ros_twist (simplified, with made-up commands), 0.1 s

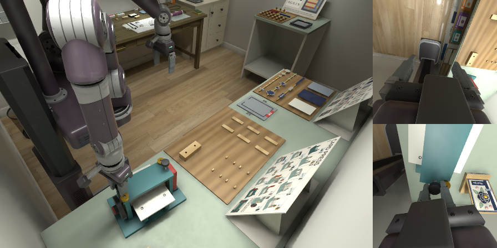R -60 -366 1023, -2 0 -100, 24 -97 0, 28. L 410 -39 1148, 0 0 -100, 0 -100 0, 94. Base. Camera -198 -769 1679, 53 49 -69, 71 -70 5

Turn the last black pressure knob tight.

right_twist: {linear: {x: 0.000, y: 0.000, z: 0.000}, angular: {x: 0.00, y: 0.00, z: 0.00}}
right_gripper: {position: 0.000}
left_twist: {linear: {x: 0.000, y: 0.000, z: 0.000}, angular: {x: 0.00, y: 0.00, z: 0.00}}
left_gripper: {position: 0.094}
cmd_vel: {linear: {x: 0.000, y: 0.000}, angular: {z: 0.00}}
